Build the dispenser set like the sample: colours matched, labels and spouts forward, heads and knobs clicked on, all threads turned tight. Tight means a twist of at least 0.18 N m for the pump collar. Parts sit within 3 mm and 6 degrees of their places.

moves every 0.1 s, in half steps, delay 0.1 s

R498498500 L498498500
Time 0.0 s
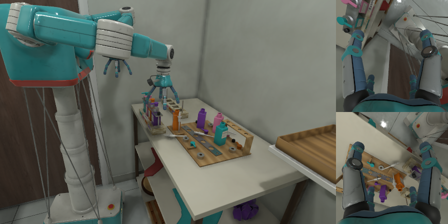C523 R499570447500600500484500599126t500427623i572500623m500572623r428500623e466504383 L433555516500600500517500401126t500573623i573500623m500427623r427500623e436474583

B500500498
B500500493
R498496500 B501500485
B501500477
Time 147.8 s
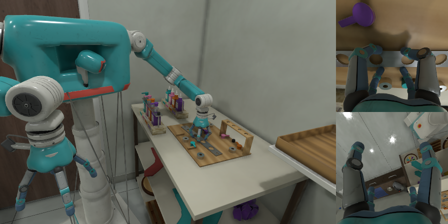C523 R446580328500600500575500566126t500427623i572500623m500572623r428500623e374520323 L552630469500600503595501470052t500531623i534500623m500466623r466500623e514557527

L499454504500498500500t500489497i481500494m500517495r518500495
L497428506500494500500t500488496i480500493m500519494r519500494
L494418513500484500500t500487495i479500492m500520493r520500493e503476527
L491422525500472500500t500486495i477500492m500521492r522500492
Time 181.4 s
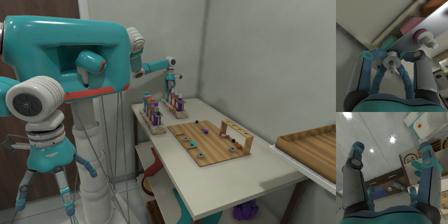C523 R446580328500600500575500566126t500427623i572500623m500572623r428500623e374520323 L509600599497600499524500403030t500523623i522500623m500479623r478500623e451554559

L500498500498608500500i487500495m500512495
L500498500498608500500t500492497r511500495
L500498502500606500500
L500498502500608500500
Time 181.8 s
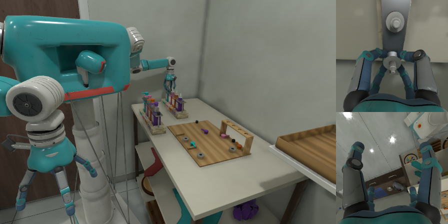C523 R446580328500600500575500566126t500427623i572500623m500572623r428500623e374520323 L509600599496600499446498416030t500523623i522500623m500479623r478500622e449548563

L500498500500608500500
L498498500500606500500
L498498502500600500500e497486508
L500498502500576500500e502504498
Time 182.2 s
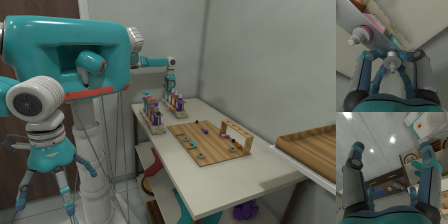C523 R446580328500600500575500566126t500427623i572500623m500572623r428500623e374520323 L509600599496600500402496479030t500523623i522500623m500479623r479500622e447542566

L500498502500548500500t500491496i485500494m500513494r513500495
L498498502500534500500t500490495i484501492m500515493r514501493
L500498500500500500500t500488495i482501492m500517492r516501493
Lt500489495r515501493
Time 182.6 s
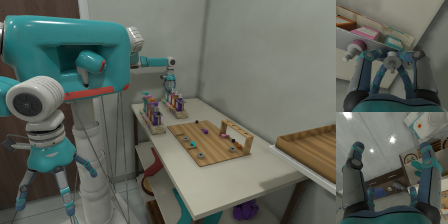C523 R446580328500600500575500566126t500427623i572500623m500572623r428500623e374520323 L509601599496600500400496500029t500522622i522500623m500480623r479500622e447543565

Li482501492r515501493
Li482501492r515501493
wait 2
L500498502500514500500
L498498502500538500500
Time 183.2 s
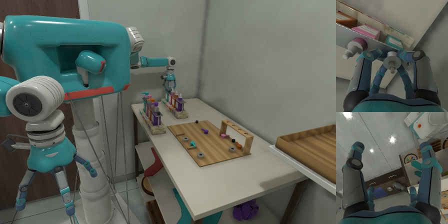C523 R446580328500600500575500566126t500427623i572500623m500572623r428500623e373520323 L509601599496600500400496502029t500522622i522500623m500480623r479500622e447543565

L498498502500538500500e498502498
hold
hold
hold
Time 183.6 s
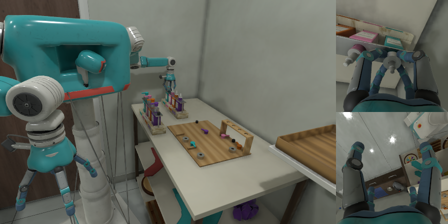C523 R446580328500600500575500566126t500427623i572500623m500572623r428500623e374520323 L509601599497600500402497518029t500522622i522500623m500480623r480500622e447543565

Li483501492m501515493r514501494
L500498502500504500500t500495498i491501497m500508497r507501497
Lt500501500i500500501m500500501r499500500
Lt500502500i502500500m500498500r498500500
Lt500503500i503500500m500497500r497500500
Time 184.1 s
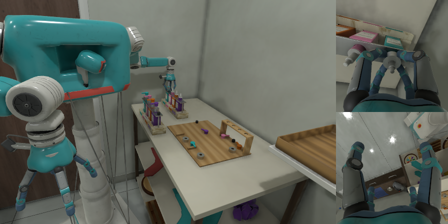C523 R446580328500600500575500566126t500427623i572500623m500572623r428500623e374520323 L509600600497600500402497519032t500523623i523500624m500478623r478500622e447543565

Lt500503500i503500499m500496499r496500500
L498496500t500506500i507500499m500492499r493500500
L498482500m500493500r494500501
L500462498r495500501
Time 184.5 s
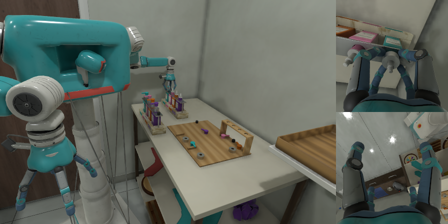C523 R446580328500600500575500566126t500427623i572500623m500572623r428500623e374520323 L509599600497600500402497519043t500529623i529500623m500472622r473500622e447542565

L502436488t500502501r497500501
L503420472
L506430442500498500500
L512450413r499500500
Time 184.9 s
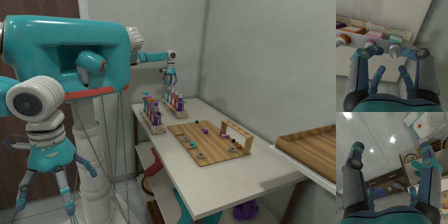C523 R446580328500600500575500566126t500427623i572500623m500572623r428500623e374520323 L510585593497600501402497519047t500531623i531500623m500470623r470500623e444537567

L516464391500498500500i500500501
L520470382498496500500
L524478380e526528492
L529484383498498500500e542532491
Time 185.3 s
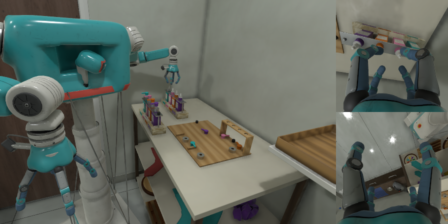C523 R446580328500600500575500566126t500427623i572500623m500572623r428500623e374520323 L514578568497600501401497517047t500531623i531500623m500470623r469500623e445541566

L539490385498496500500e552508503
L543496386e563492510
L543498386e577484510
L545498386498496500500e590478506
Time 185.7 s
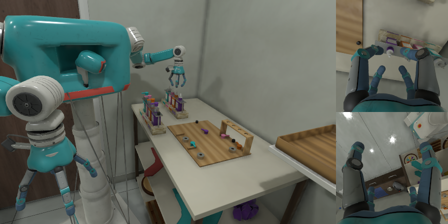C523 R446580328500600500575500566126t500427623i572500623m500572623r428500623e373520323 L524577542498600501401497515047t500531623i531500623m500470623r469500623e460541567

L545498386e599468504
L544498384498496502500e609466495
L543496386e615460484
L543498388498496500500e613468470
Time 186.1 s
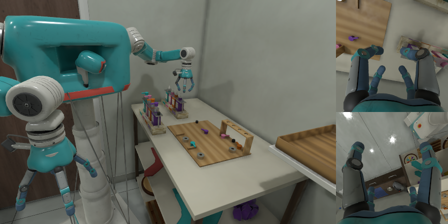C523 R446580328500600500576500566126t500427623i572500623m500572623r428500623e373520323 L534577517497600502401497512047t500531623i531500623m500470623r469500623e484533566

L534508390
L523522394498496500500
L507544404
L491564413498498500500
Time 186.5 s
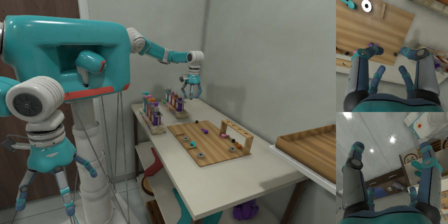C523 R446580328500600500575500566126t500427623i572500623m500572623r428500623e373520323 L540583494498600502401498510047t500531623i531500623m500470623r469500623e504533555

L479578415498496500500
L473586414e524574437
L475588416500498500500
L476586418500496500500
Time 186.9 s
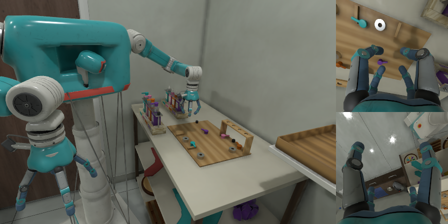C523 R446580328500600500575500566126t500427623i572500623m500572623r428500623e373520323 L535602475498600502400498508047t500531623i531500623m500470623r469500623e510548542

L478580431
L481574446
L490554468
L494532487498498500500
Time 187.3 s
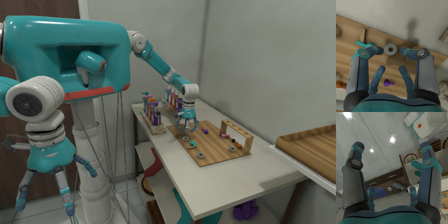C523 R446580328500600500575500566126t500427623i572500623m500572623r428500623e373520323 L532618463499600503400499507047t500531623i531500623m500470623r469500623e509559530

L496514497
L498502502500500500500
L500498502
hold
hold
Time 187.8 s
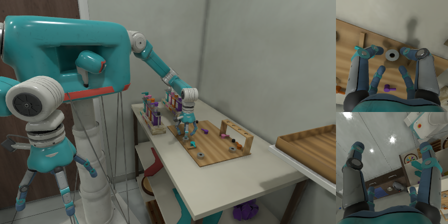C523 R446580328500600500575500566126t500427623i572500623m500572623r428500623e373520323 L531621463499600502400499506047t500531623i531500623m500470623r469500623e509560530

L500502502
L501508504
L503520507
L503528507500498498500
L501530504
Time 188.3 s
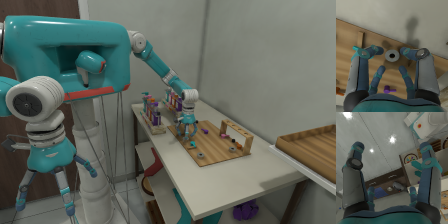C523 R446580328500600500575500566126t500427623i572500623m500572623r428500623e374520323 L532624463499600502400499506047t500531623i531500623m500470623r469500623e508561530

L501526504
L502518502
L500510502
hold
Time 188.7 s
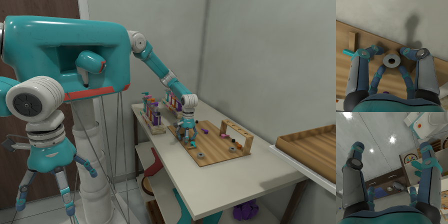C523 R446580328500600500575500566126t500427623i572500623m500572623r428500623e374520323 L532629464499600503400499505047t500531623i531500623m500470623r469500623e507563529

hold
hold
Lt500494500i494500500m500504500r505500500
hold
Lt500494500i494500500m500504500r505500500
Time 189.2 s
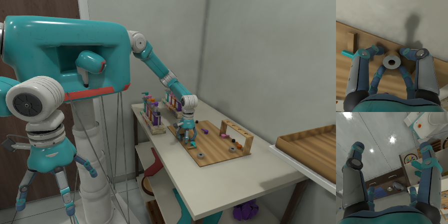C523 R446580328500600500575500566126t500427623i572500623m500572623r428500623e373520323 L532630464500600503400499505041t500527624i528500624m500472623r472500623e506563529

Lt500494500i494500500m500504500r505500500
Lt500494500i494500500m500504500r505500500
Lt500494500i494500500m500504500r505500500
Lt500494500i494500500m500504501r505500500
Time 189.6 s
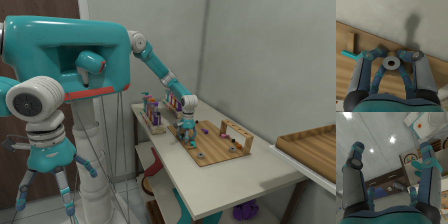C523 R446580328500600500575500566126t500427623i572500623m500572623r428500623e373520323 L532630464500600503400499505032t500521624i522500624m500475623r477500623e506563529

Lt500498499i497500499m500501500r502500499
Lt500494497i490500496m500508497r508500497
Lt500489494i484500492m500515493r515500493
Lt500486493i480500490m500519491r519500491
hold
